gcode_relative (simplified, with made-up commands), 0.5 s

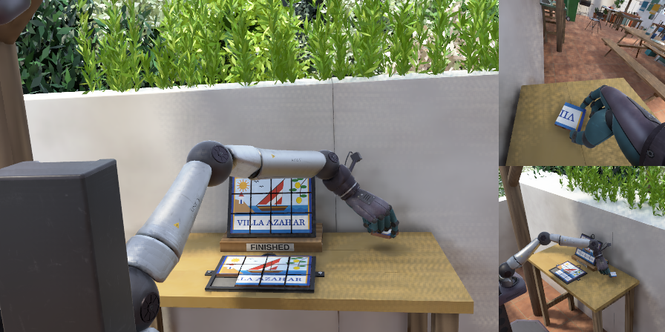R 616 -473 54, 33 -21 -92, -57 -82 -1, 32, tips 15 13 124, 15 76 125, 7 43 65, -10 41 58, -21 40 52. Base. Camera -634 -350 500, 96 17 -20, 16 -98 -6

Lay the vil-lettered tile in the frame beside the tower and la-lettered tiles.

G91 G1 X-66.3 Y119.1 Z15.2 A5.7 B0.3 C-14.9 S16.8
M100 (middle) 0.0 1.5 -2.7
M100 (ring) 0.3 1.9 -2.2
M100 (little) -0.5 0.9 -0.8
